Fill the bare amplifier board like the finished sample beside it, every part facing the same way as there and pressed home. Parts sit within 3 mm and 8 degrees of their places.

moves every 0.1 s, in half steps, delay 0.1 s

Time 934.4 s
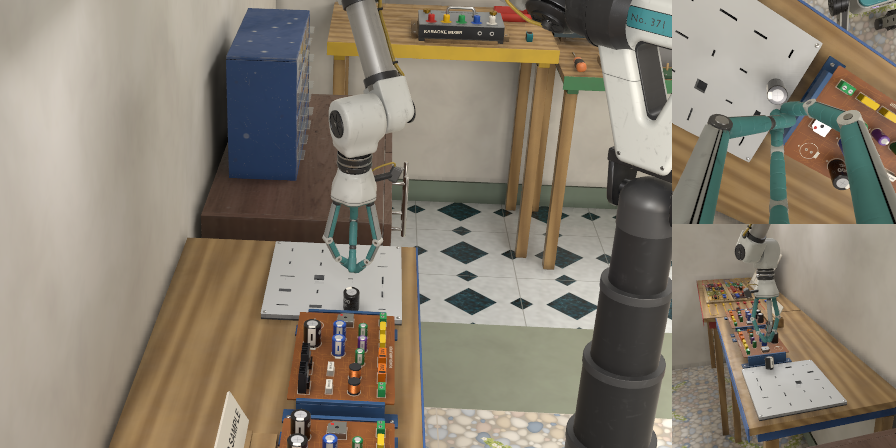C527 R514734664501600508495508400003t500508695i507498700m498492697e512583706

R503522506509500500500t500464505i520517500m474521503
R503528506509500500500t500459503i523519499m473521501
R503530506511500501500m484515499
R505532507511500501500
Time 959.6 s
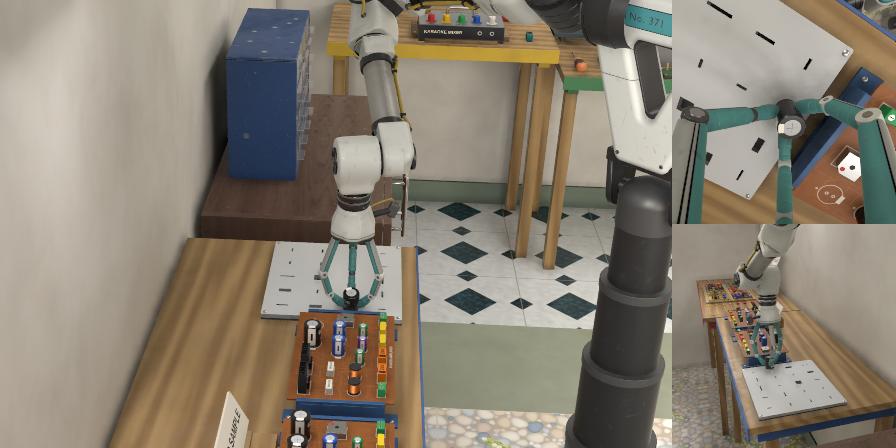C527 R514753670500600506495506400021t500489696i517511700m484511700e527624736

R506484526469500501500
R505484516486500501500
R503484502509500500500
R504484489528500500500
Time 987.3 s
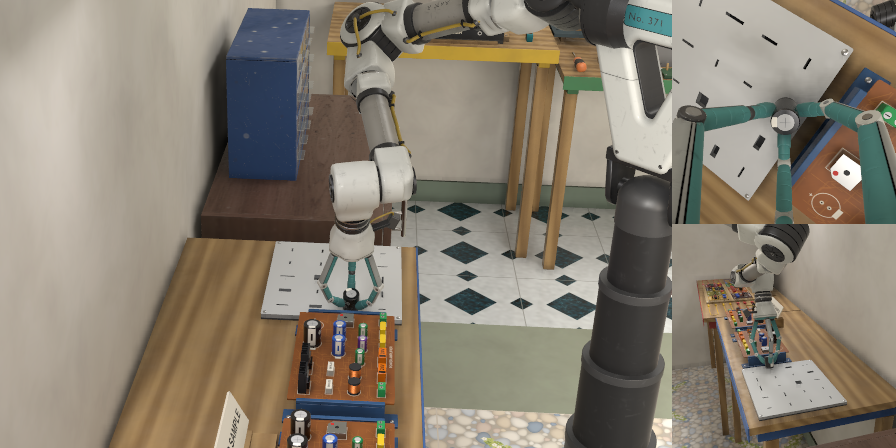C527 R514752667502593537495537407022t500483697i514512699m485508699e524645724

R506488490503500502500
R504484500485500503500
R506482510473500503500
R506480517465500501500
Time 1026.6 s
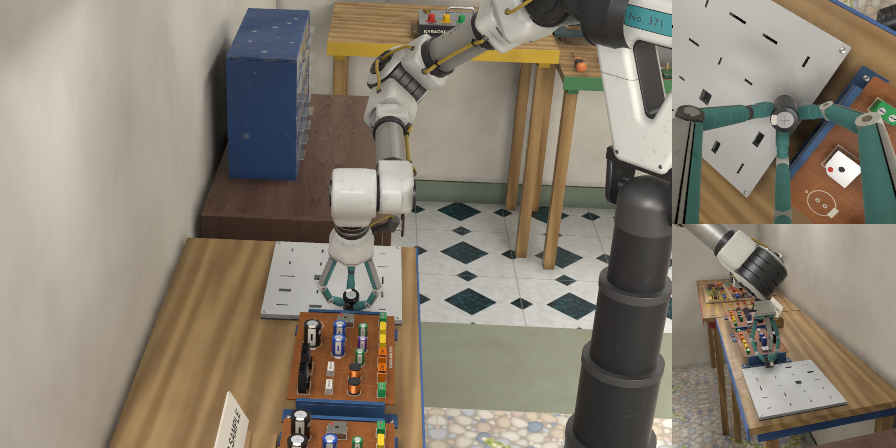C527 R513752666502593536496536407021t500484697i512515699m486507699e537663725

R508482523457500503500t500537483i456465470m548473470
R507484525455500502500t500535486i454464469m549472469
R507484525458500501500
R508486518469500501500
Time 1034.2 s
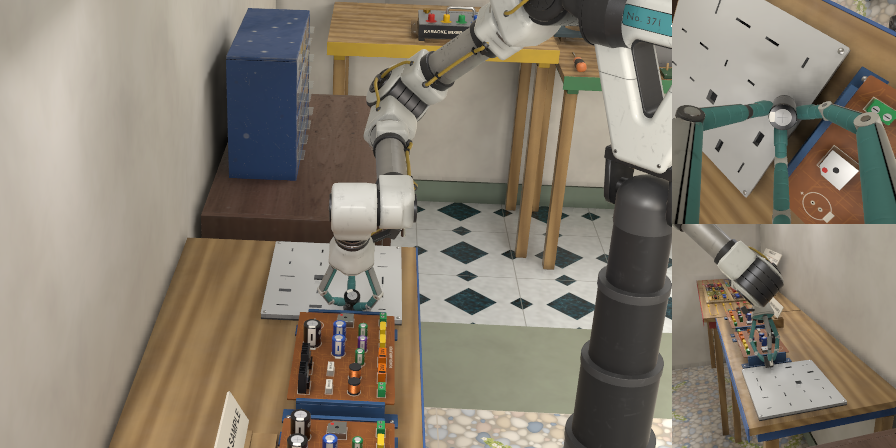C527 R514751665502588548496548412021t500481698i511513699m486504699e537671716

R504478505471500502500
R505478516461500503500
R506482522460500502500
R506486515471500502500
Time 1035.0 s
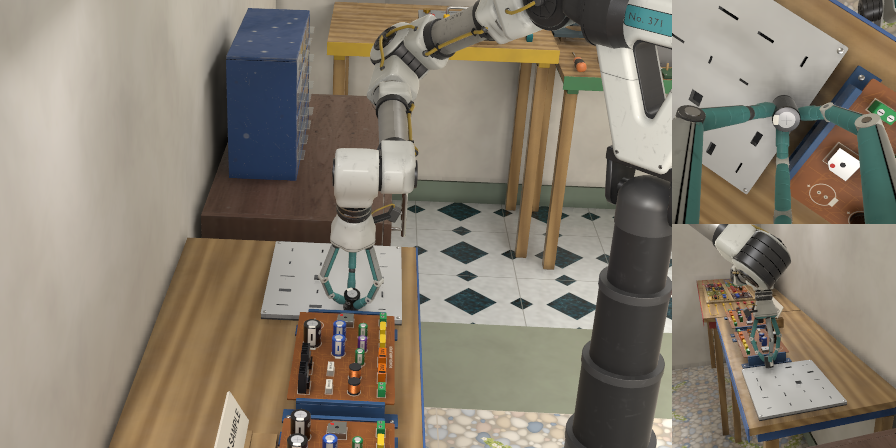C527 R514751667501596526496526404021t500484697i511516700m486506699e539657732

R501490457540500498500
R503486463531500499500
R504482472513500501500
R503478490492500502500
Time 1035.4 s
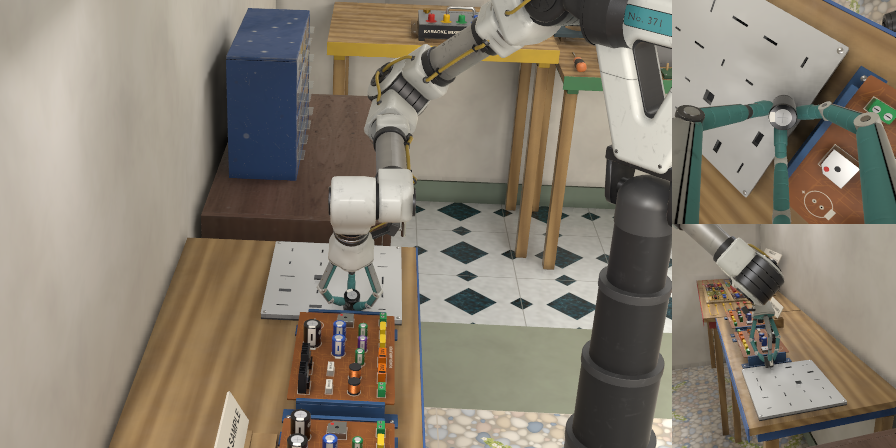C527 R514752665503589546496546411021t500481698i511513699m486503699e537670717

R504478505473500503500
R505478516461502503500
R506480522459502504500
R505484516471500502500
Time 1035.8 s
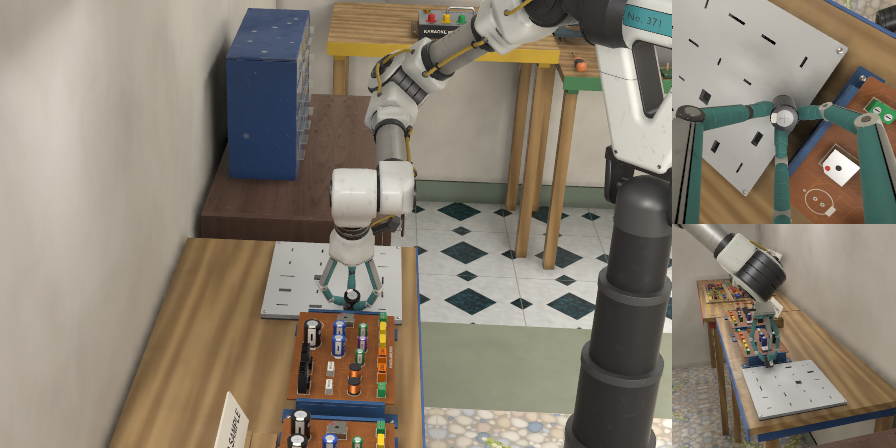C527 R514751666502593537496537407021t500483697i511515699m486505699e538665724

R504488505
R502492488509500500500
R500492475526502499500
R500490463538502498500
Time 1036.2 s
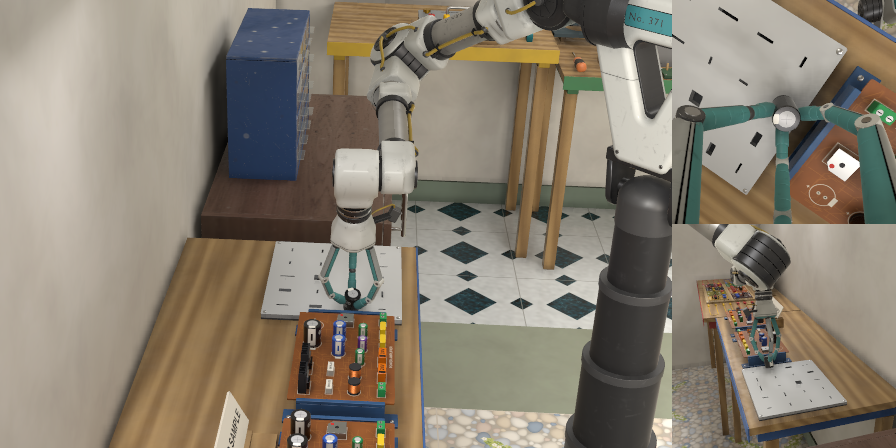C527 R514751667501596527496527404021t500484697i511516700m486506699e539658732

R501490457540500498500
R501486462530500501500i456467470m548477471
R502482471513500501500i456467470m548476470
R503478490490500501500
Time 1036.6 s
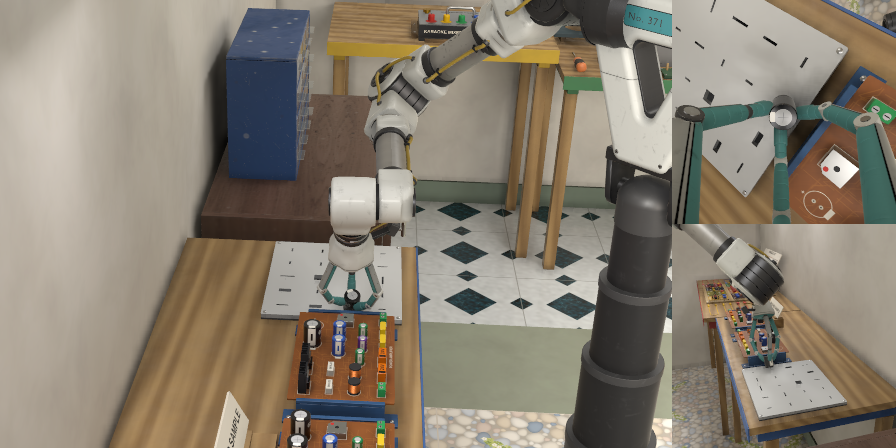C527 R514751665503589546496546412021t500481698i511513699m486503699e537671717

R504476505473500503500
R505478516461500503500
R506480522459500504500
R506484515470500504500
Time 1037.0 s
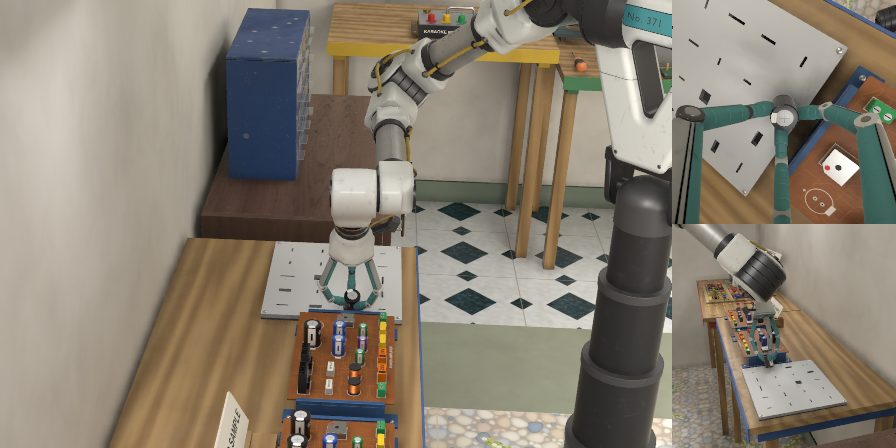C527 R514751665502593537496537407021t500482697i511515699m486505699e538665724

R504488505486500501500i455465468
R501492487509502500500
R499492474526502499500
R498490462538502498500i457464469m549476470
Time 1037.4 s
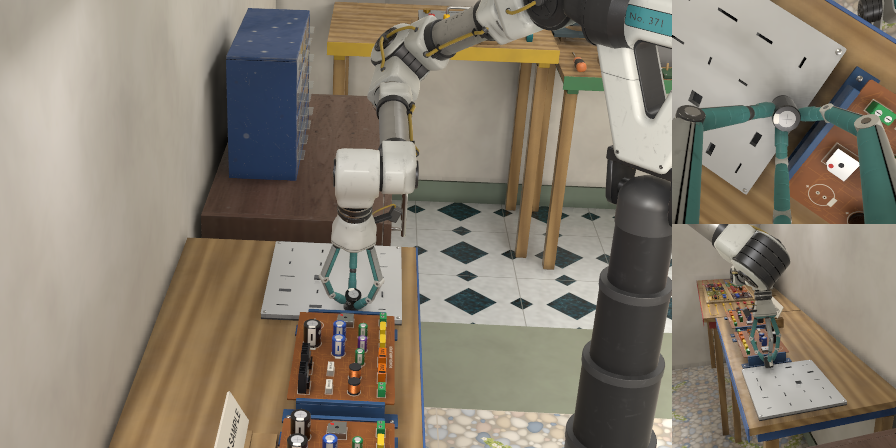C527 R514751666501596527496527404021t500484697i510516700m486505699e539658731

R499490458540500498500
R498486462529500498500
R500482472513500501500
R501478489489500503500
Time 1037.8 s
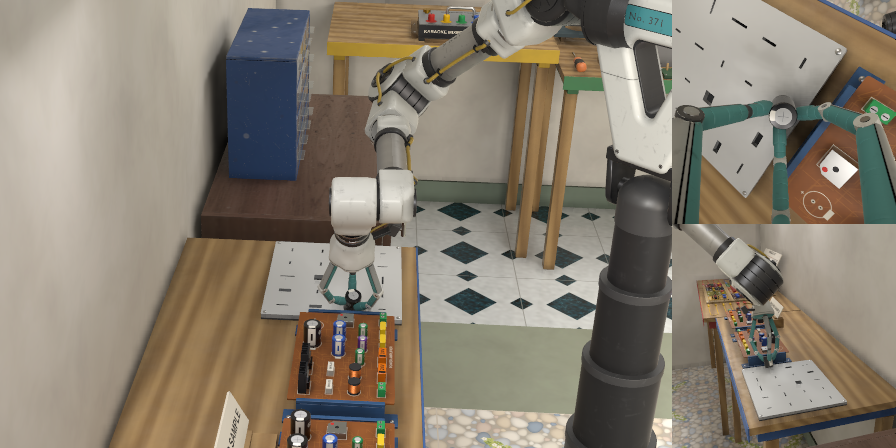C527 R514751665503588547496547412021t500480698i510513699m485502699e537671717

R502476504473500503500
R503478515461500503500
R502480522459500504500
R503484515470498504500
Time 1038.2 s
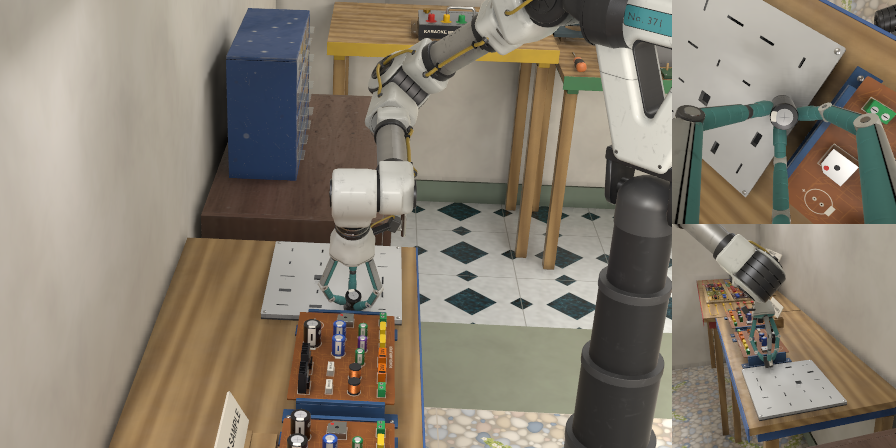C527 R514751665503593537495537407021t500482698i510515699m485503699e538665724

R502488505486498501500
R500492488509500500500
R499492474526502499500
R498490462538502498500
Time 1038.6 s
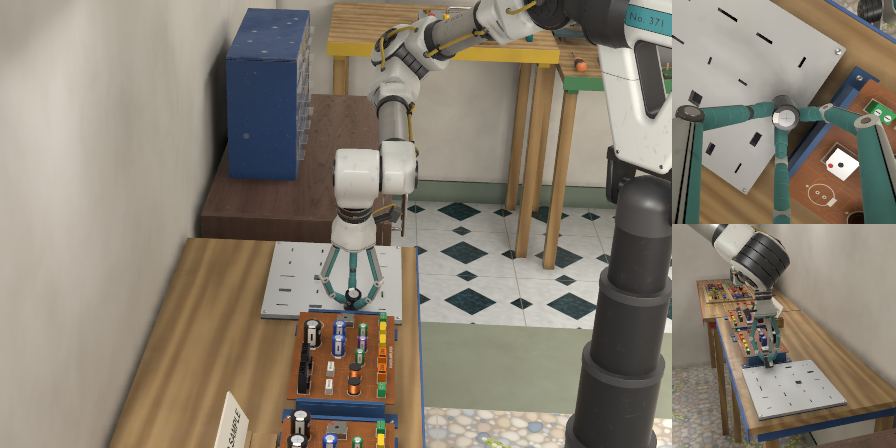C527 R514751666501596527496527404021t500483697i510516699m486504699e539658731

R500488456540500498500
R501486462528498500500
R501484470515498502500i462466472
hold
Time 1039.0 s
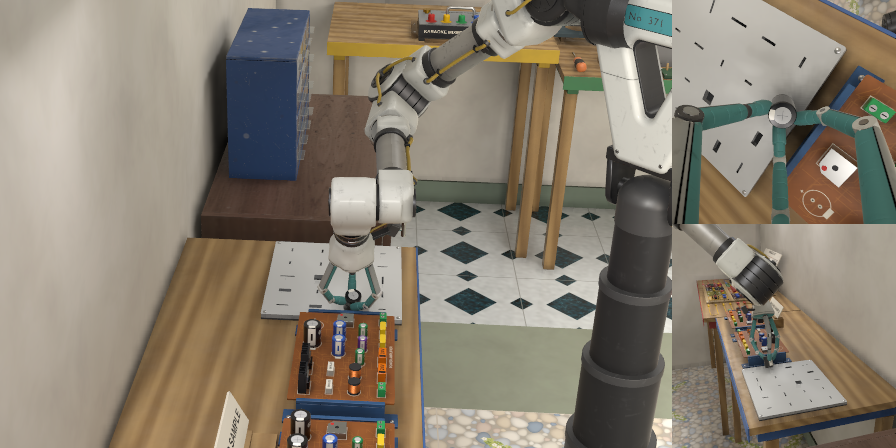C527 R514751664503589546496546412020t500479699i503514697m486501699e537671716

R503482479502500501500t500542481i476472480
Rt500541481i484481487m539493479
hold
Rt500539483i486481488m537493481
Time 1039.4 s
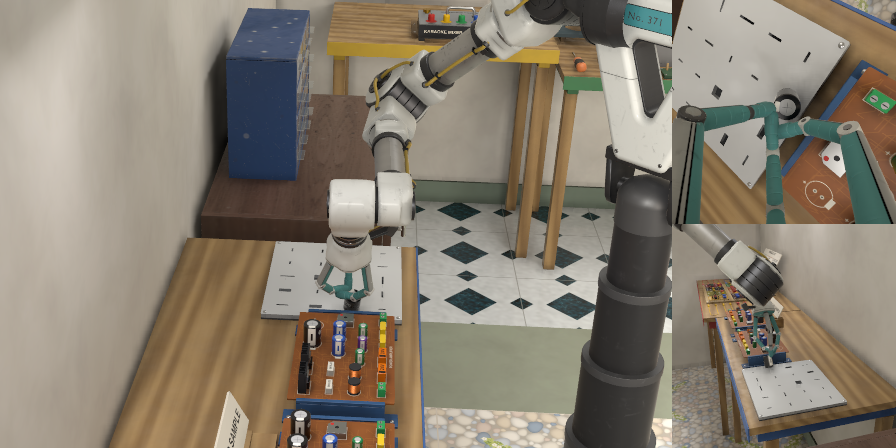C527 R512749663501587549495549413018t500484697i483502687m496488691e536671714

Rt500540482i486480486m538493479
R503498499500500500500i486480485m539492479
hold
hold
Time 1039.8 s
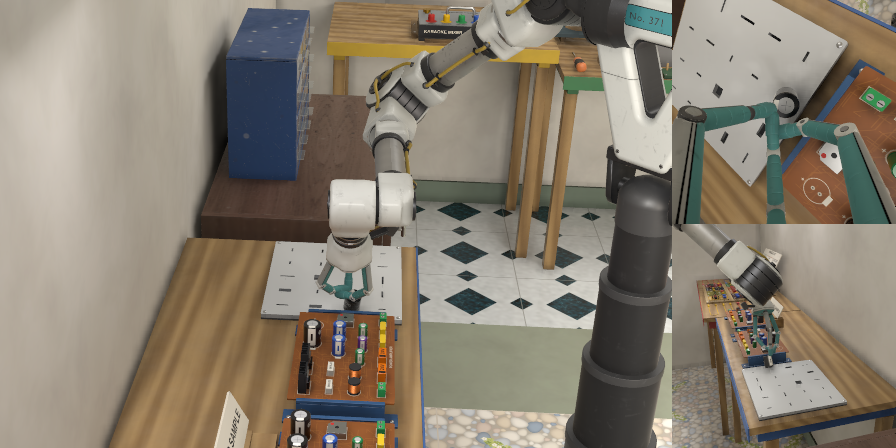C527 R512748663501587549496549413018t500485697i482501688m496488692e536672713

Rt500538482i485477483m541489477
hold
Rt500534484i487477485m539490479
R503500506t500489504i527501511m494517507
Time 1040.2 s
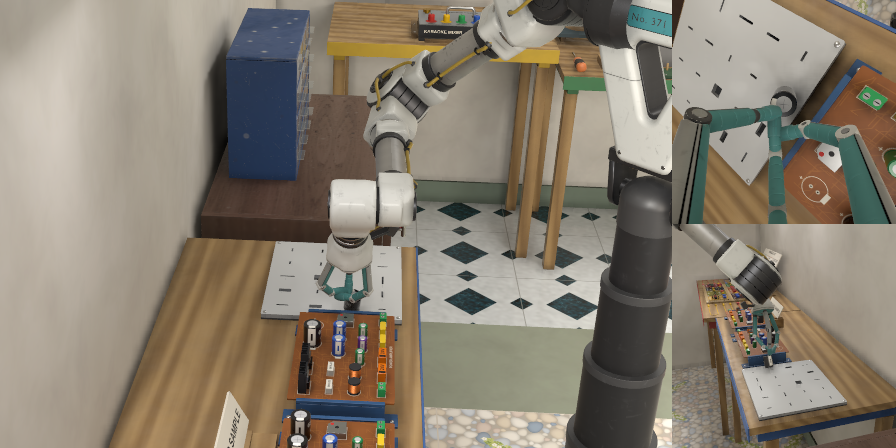C527 R512748662501587549495549413013t500494695i480504688m494490693e536671714

R509506517t500476513i529504517m483524515
R512510523499500497500t500481512m488522513
R513506521
R510504519t500491506m500515505
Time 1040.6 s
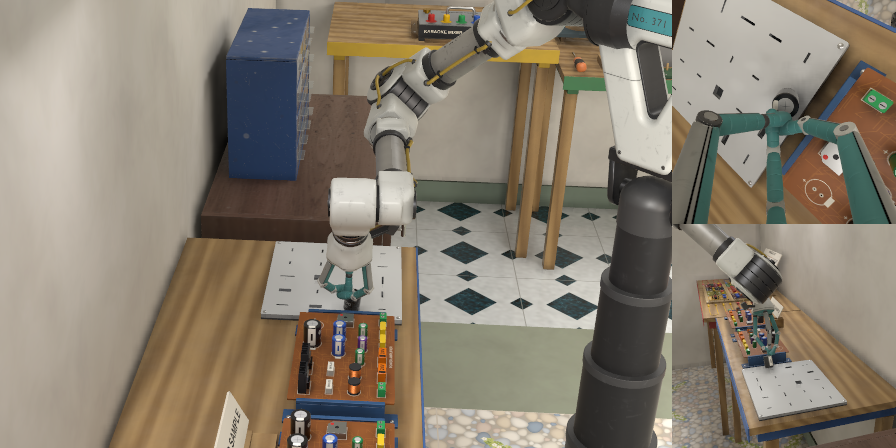C527 R513748664501587549495549413008t500503694i485502693m497487695e536670715

Rt500492505
Rt500490504i514496504m502512502
Rt500505498i496485495m522501492
Rt500519490i479475482m539490479
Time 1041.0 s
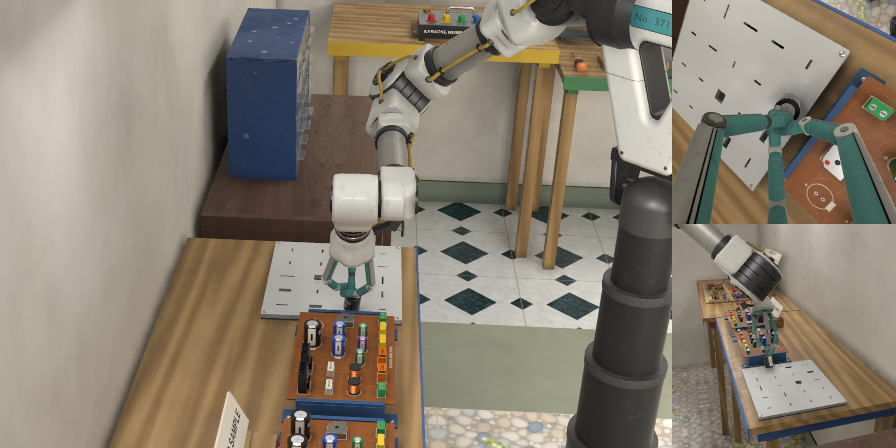C527 R514747665502587548496548413008t500505694i486504694m497489696e536669717

R502510508500502500500t500527484i471471473m547486469
Rt500525486i476474476m541489472
Rt500501501i506490501m511507498
Rt500483511i532503519m487521514
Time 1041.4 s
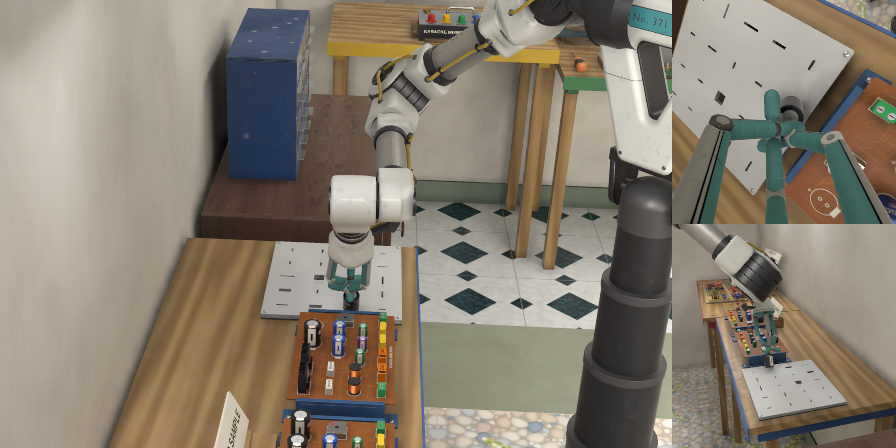C527 R513749666502587548495548413050t500521685i461492676m521475681e537669718

Rt500474515i543510524m476527519
Rt500476513
R504500505t500477510i522498507m487519508
Rt500484503i521497504m491515502
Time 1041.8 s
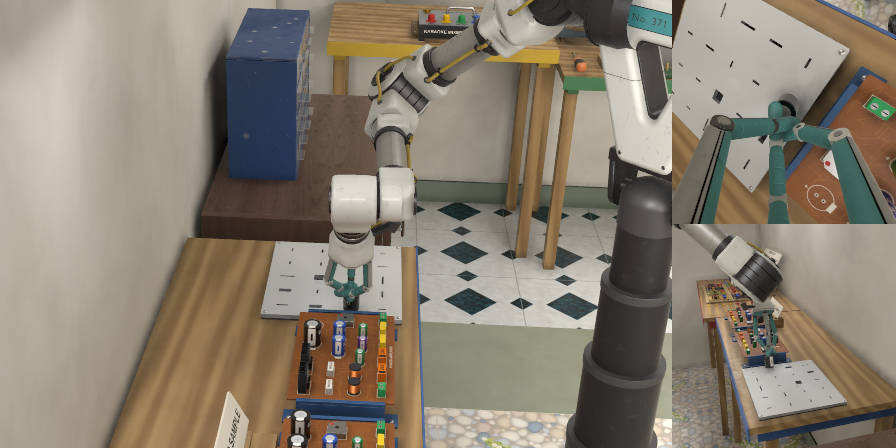C527 R513748665502588548495548412018t500512693i479503692m503488695e536669717

Rt500485503i521498504m492516502
Rt500483504i522499506m491517503
Rt500480506i524500507m488518505
Rt500480506i524500507m487519505
